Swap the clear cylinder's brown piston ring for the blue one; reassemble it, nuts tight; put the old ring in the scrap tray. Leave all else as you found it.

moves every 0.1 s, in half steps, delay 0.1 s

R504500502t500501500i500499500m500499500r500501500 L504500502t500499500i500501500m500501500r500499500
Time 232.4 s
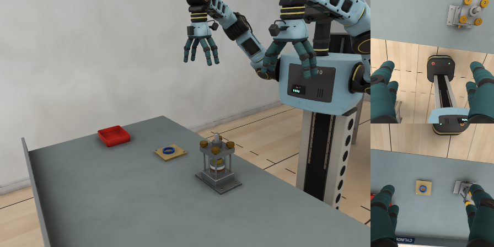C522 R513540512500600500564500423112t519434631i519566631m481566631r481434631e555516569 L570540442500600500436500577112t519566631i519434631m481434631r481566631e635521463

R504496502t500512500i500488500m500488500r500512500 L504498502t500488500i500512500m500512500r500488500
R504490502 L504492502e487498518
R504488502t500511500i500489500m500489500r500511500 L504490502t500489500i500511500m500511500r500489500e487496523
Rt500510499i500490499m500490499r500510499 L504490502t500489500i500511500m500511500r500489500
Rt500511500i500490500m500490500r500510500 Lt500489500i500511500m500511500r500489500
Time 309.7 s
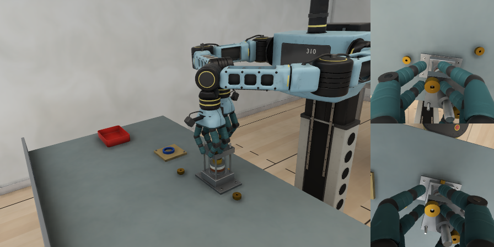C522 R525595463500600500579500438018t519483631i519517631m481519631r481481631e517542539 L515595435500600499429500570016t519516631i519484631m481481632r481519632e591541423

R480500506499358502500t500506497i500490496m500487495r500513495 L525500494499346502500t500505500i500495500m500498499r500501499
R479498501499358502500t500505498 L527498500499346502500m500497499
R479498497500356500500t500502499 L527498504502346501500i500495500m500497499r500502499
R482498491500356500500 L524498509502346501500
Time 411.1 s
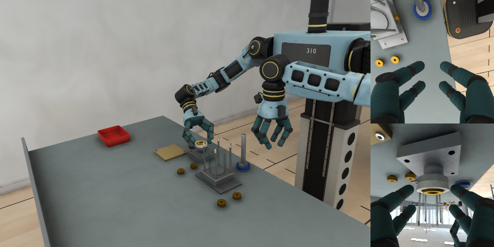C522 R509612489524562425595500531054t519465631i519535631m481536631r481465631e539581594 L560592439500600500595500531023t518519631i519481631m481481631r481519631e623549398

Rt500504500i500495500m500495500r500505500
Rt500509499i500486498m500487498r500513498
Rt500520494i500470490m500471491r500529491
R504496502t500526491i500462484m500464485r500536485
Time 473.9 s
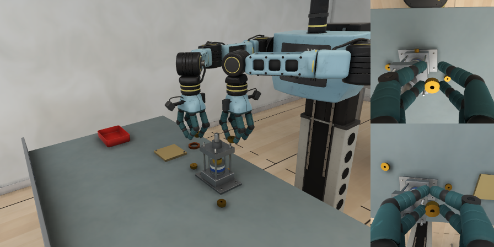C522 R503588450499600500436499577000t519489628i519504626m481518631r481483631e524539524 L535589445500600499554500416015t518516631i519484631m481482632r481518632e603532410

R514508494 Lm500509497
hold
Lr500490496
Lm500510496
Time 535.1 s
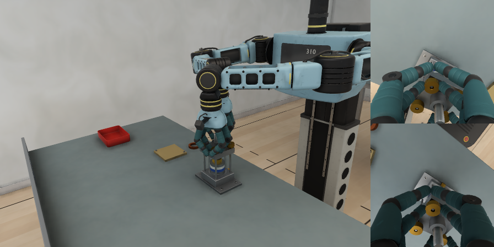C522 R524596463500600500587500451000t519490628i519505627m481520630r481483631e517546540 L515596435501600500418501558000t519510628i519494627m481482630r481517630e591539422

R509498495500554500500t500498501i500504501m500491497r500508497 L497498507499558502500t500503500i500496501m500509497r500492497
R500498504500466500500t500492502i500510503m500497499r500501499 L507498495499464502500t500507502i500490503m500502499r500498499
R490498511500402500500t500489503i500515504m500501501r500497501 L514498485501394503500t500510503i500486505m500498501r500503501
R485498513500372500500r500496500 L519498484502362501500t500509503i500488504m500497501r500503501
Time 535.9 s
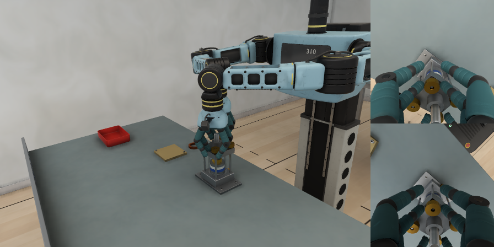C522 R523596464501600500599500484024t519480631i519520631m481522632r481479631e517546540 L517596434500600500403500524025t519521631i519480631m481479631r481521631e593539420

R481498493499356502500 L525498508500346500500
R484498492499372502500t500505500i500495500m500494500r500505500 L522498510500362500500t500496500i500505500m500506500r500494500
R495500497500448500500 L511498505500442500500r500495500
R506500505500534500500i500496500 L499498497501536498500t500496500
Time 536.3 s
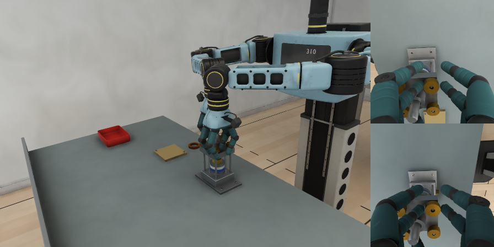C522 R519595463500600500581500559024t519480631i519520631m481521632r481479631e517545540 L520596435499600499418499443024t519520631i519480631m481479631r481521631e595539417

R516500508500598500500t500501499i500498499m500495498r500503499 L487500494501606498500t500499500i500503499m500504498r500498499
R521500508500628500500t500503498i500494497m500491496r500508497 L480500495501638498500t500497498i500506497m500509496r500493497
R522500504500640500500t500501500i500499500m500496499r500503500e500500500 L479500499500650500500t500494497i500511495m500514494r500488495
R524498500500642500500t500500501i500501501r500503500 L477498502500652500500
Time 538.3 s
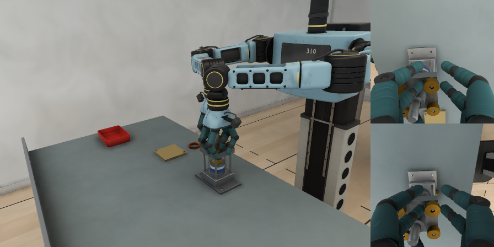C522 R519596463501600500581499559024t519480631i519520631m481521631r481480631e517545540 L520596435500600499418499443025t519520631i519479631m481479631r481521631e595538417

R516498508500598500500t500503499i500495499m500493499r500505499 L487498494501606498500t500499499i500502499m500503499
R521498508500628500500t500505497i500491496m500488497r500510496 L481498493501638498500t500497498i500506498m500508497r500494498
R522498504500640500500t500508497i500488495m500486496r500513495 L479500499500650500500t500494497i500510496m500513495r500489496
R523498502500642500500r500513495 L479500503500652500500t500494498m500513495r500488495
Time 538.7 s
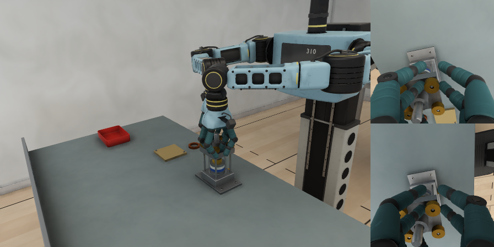C522 R521596464500600500596500529014t519485630i519515630m481520631r481482631e517545540 L519596434500600500403500475015t519516630i519484630m481481631r481518631e594538418

R524498496500644500500t500503499i500495498m500487496 L479498508499654502500r500489496
R523498493500644500500 L481498511499654502500
R521498488500644500500 L485498517499654502500
R518498486500630500500r500512496 L490498517500638500500
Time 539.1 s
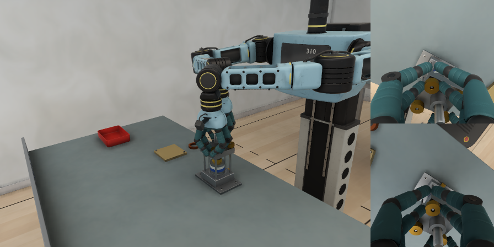C522 R524596463500600500587500451000t519491628i519506627m481519631r481483631e517546540 L515596435500600500418500558001t519510628i519493627m481482631r481517630e591539422

R507498495500556500500t500497501i500504502m500490497r500508497 L497498507500560500500t500503501i500497501m500509497r500493497
R498498504498472499500t500492502i500510503m500497499r500502499 L504498495500470500500t500508502i500491503m500502499r500499499
R490498511498408499500t500489503i500514504m500501500r500497500 L513498486499400502500t500510503i500487504m500498501r500503501
R487498514500378500500i500512503m500502500r500497500 L519498484499370502500t500508502i500488504m500497501r500503501
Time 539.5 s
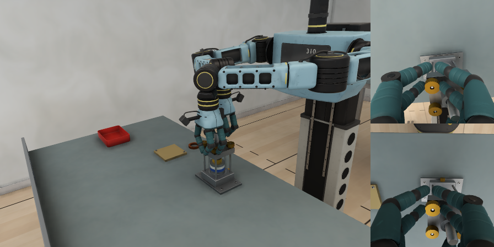C522 R526596462500600500560500420005t519488629i519509628m481519631r481482631e518547538 L514596436500600500451500587006t519513629i519491628m481482631r481518630e590539424

R485500513500368500500r500497500 L521498488500358500500t500505501i500492502
R482500509500366500500m500501500 L524498492502356501500m500498500r500502500
R480500504500366500500 L526498497500354500500r500501500
R480498499499364502500 L526498501500354500500
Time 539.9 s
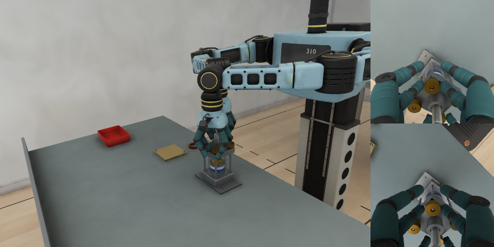C522 R523596464501600500598499478025t519479631i519520631m481521631r481479631e517546540 L516596434500600500404500529025t519521631i519479631m481479631r481521631e592539420

R482498496499364502500 L526500506500354500500r500499500
R483500494499372502500t500505500i500496500m500495500r500504500 L524500509500362500500t500495500i500505500m500505500r500495500
R489500495500410500500m500500501 L516500508500402500500
Ri500496500m500501500 Li500505500m500505500r500495500
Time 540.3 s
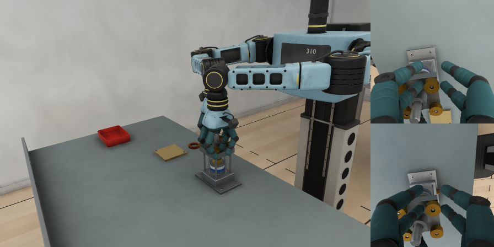C522 R520596463501600500586500551024t519480631i519520631m481521631r481479631e517545540 L520596434500600499413499450025t519520631i519479631m481479631r481521631e595539417

Rt500501499i500499500m500498499r500501500 Lt500498499i500504498m500505498r500496498
Rt500503498i500495498m500492497r500505498 Lt500496498i500508497m500510496r500491496
Rt500506497i500491496m500487496r500510496 Lt500499500i500501500m500504499r500498499
R502498501499500502500t500507498i500489496m500486496r500512496 Li500499501m500505500r500498500
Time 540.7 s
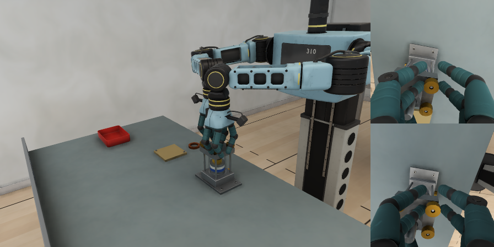C522 R519596463501600500573499568016t519484630i519516631m481520631r481482631e517545539 L521596435500600499427500432014t519515630i519486630m481481631r481517631e596539416

Ri500492497m500487496
Ri500496499 Li500498501m500506499r500497500
R505498503500524500500 L498498499500526500500m500507498r500496500
R510498507500564500500t500493503i500509504m500497501r500502501 L492500494500568500500m500507498
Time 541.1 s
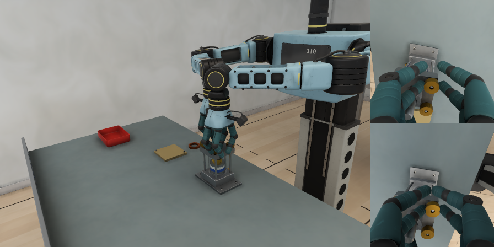C522 R519596463500600500573500568000t519491628i519507627m481518631r481483630e517545540 L521596435500600499427500432014t519515631i519485631m481481632r481518631e595539416

R516498508500600500500 L486500493500608500500m500508498r500495499
R521498508500622500500m500496500 L483500494500630500500r500495499
R522500504500630500500m500494500r500504500 L481500498500640500500m500509498
R524500500500632500500m500494499 L479500501500644500500m500509497r500495499
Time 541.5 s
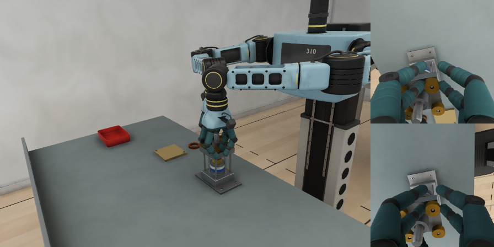C522 R521595464500600500596500529013t519485631i519514630m481519632r481482632e517546540 L519596434500600500403500474014t519515631i519485631m481481632r481518632e594539418

R521500497501634498500m500493498e503498490 L480500506500644500500m500509497r500494498
R521500492501634498500r500505499e504502487 L481500511500644500500m500510497
R519500489501634498500m500492497e505502485 L484498515500644500500r500493498
R518502486500634500500r500506498 L487498518500646500500m500510496
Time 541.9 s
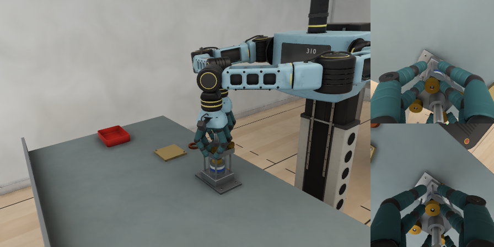C522 R524595464500600500590500456015t519484631i519515631m481519632r481482632e517546540 L515596435501600500415501552014t519515631i519485631m481482632r481518632e591539422

R511500490500588500500t500495500i500506500m500497497r500500498 L494498513499594502500t500506500i500494500m500504497r500498498
R502500501500504500500 L502500501499504502500r500498497
R493500510500428500500m500498498r500499498 L510500489499422502500i500495500m500503497r500499497
R487500514500382500500m500499498 L516498485500374500500
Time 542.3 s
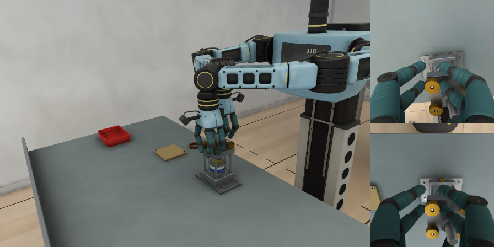C522 R526596462500600500557500418022t519481631i519519631m481519631r481481631e518546538 L514596436500600499455501589022t519519631i519481631m481482631r481519631e590539424

R482498514500364500500t500499500 L521496488500354500500m500502498
R481498511500358500500m500499499r500499500 L525496490500348500500m500501499r500498499
R481498507500358500500 L526498497500346500500r500499500
R479500501500358500500 L526498501500346500500m500501500
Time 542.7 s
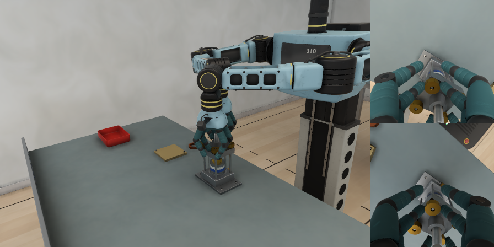C522 R523596464500600500597500474026t519479631i519521631m481520630r481480630e517546540 L516596434500600500406500534026t519521631i519479631m481481630r481520630e592539421

R479500497500358500500m500499500r500499501 L526498506500346500500
R479500492499356502500 L523498511500346500500m500501500e513492486
R487498496499404502500t500505500i500496501m500502501r500504501 L515500510500398500500t500495500i500505500m500498501r500497501
R499498502499492502500i500496500r500505500 L504500502500492500500
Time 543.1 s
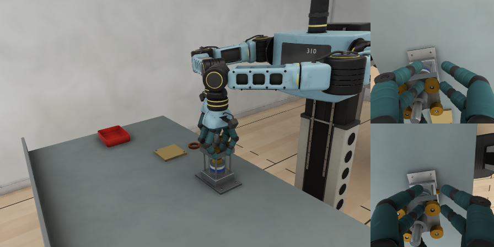C522 R520596463501600500585499552026t519479631i519521631m481520630r481479631e517545540 L520596434500600499413500450026t519521631i519479631m481480630r481519630e595539417

R512498508500570500500i500495500 L491500496500576500500r500502501
R520498510500618500500t500503499i500496499m500495500r500505499 L483498494500626500500t500499499i500503498m500504499r500498499
R523500507500636500500t500505498i500492497m500490498r500509497 L481498498500646500500t500495498i500509497m500512497r500490497
R524500505500642500500t500508497i500489496m500485496r500514495e501500498 L479498501500652500500t500492497i500513495m500516495r500486495
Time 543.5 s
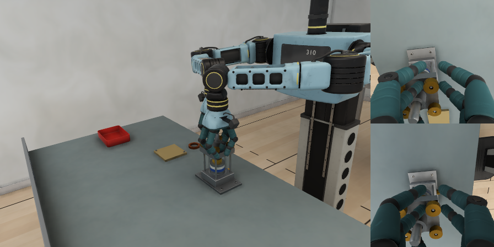C522 R520596464500600500592500538017t519484631i519517631m481522631r481482631e517546540 L519596434500600500406500465017t519517631i519484631m481479631r481519631e594538418

R525500499500642500500i500490496m500486495 L480498506500652500500r500487496
R525498494500644500500t500504498 L480498508500654500500t500496499
R522498491500644500500t500494502i500507503m500495500r500501500 L484500515500654500500i500502499
R519498487500644500500m500495500r500502500 L487498518499654502500t500506503i500489504m500503500r500498500
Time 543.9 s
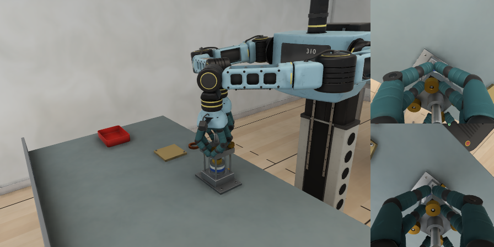C522 R524596464500600500592500460000t519491628i519507627m481519631r481483631e517546540 L515596435500600500413500549000t519509628i519495627m481481631r481517631e591539422

R513498491500594500500t500489503i500514504m500500501r500496500 L494498513499602502500t500512503i500484505m500497501r500504501
R503500499500508500500t500492501m500500499r500496499 L502498501499510502500i500485504r500504501
R494500508500430500500 L510500489500424500500r500504500
R487500514500382500500i500503500 L516500485500374500500t500502500
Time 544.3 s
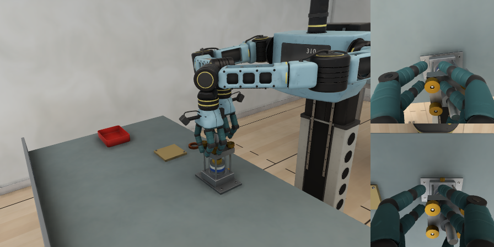C522 R526595462500600500557500418021t519481631i519518631m481520632r481480632e518546538 L514596437500600500455500589020t519519631i519483631m481480631r481520632e590539424

R484498515500364500500r500500499 L519498487500354500500r500500499
R481498511500358500500m500501500r500501500 L525498490499348502500
R480498506500358500500 L527498495500346500500r500499500
R479500501500358500500 L527500500500346500500
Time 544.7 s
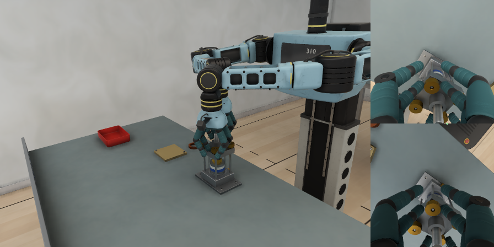C522 R523596464500600500597500474026t519479631i519521631m481521631r481479631e517546540 L516596434500600500406500534026t519521631i519479631m481479632r481522631e592539421

R480500495500358500500 L526500506500346500500
R482500491500356500500 L526500510500346500500
R490498493499404502500t500505500i500495500m500495500r500504500 L518498509500398500500t500495500i500505500m500506500r500495500
R502498501499492502500 L504498500500492500500
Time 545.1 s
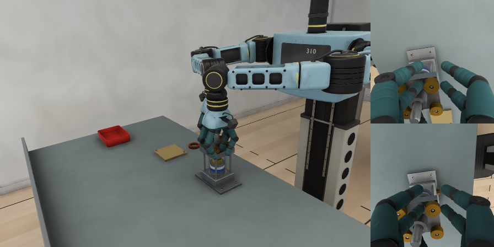C522 R520596463501600500585499552026t519479631i519521631m481521631r481479631e517545540 L520596435500600499413499450026t519521631i519479631m481478632r481521631e595538417

R512498508499570502500m500495500r500504500 L492498494501576498500t500498500i500503499m500504499r500497499
R518498509500618500500t500501499i500497499m500496498r500504499 L484500492501626498500t500497499i500506498m500508497r500494498
R522498506500636500500t500503498i500493497m500491496r500509497 L479500497500646500500t500495498i500510496m500513495r500489496
R523500502500642500500t500505497i500490495m500487494r500512495 L478498500500652500500t500494497i500511496m500514494r500488495
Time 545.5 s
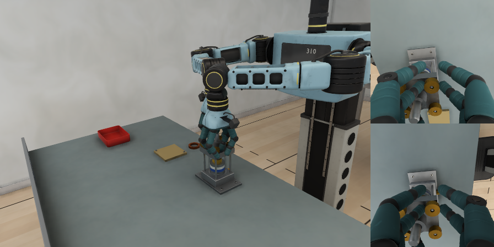C522 R521596464500600500592500538017t519484631i519516631m481519632r481481631e517545540 L519596434500600500406500465017t519517631i519483631m481481632r481518631e594539418

R523498498500644500500i500491496m500487495 L478498505499654502500i500508497m500513495
R523498493500644500500t500503499i500495498r500511496 L480498510500654500500
R522498491500644500500t500501500 L482498514500654500500i500501499
R520498485500644500500 L487498518500654500500
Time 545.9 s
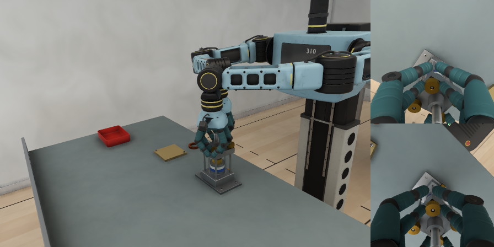C522 R524596464500600500592500460003t519488628i519507627m481519631r481483630e517546540 L516596435500600500413501549002t519511628i519493627m481482631r481518630e591539422

R511498490498594499500t500499501i500501501m500489497r500509497 L494498513500602500500t500501501i500498501m500511496r500490497
R503498499498508499500t500496501i500506502m500494498r500504498 L502498501499508502500t500505502i500493503m500505498r500495499
R494498508498430499500t500492502i500512504m500501500r500498500 L510498489499424502500t500508503i500488504m500499500r500501500
R487498514500382500500t500492502i500513503m500502500r500497500 L516498485501374503500t500509502i500487503m500497500r500503500
